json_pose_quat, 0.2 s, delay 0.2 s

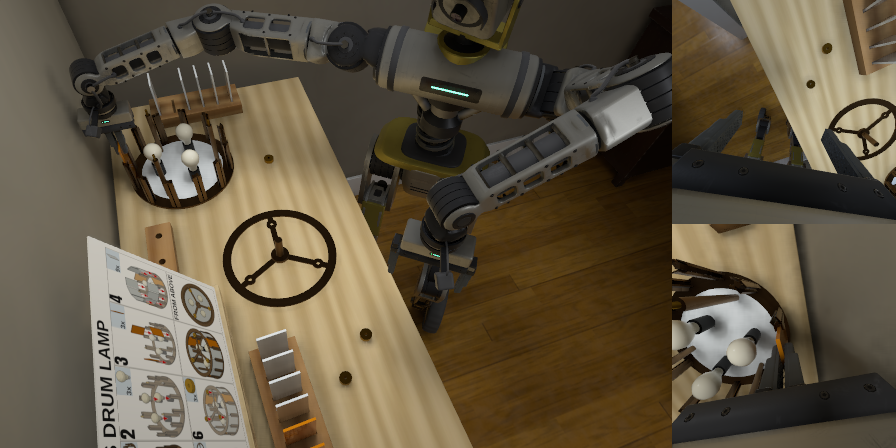R 262 -734 122, 0 0 -100, 60 -80 0, 5. L 441 49 246, 0 0 -100, 0 -100 0, 110. Base. Camera 886 0 969, -56 -15 -81, -31 95 4
{"right": {"position": [0.262, -0.734, 0.122], "rotation": [0.000, -0.948, -0.318, -0.002], "gripper": 0.005}, "left": {"position": [0.441, 0.049, 0.246], "rotation": [0.000, 1.000, 0.000, 0.000], "gripper": 0.110}, "base": [0.000, 0.000, 0.000]}

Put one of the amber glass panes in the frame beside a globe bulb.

{"right": {"position": [0.262, -0.734, 0.128], "rotation": [0.001, -0.948, -0.318, -0.001], "gripper": 0.020}}
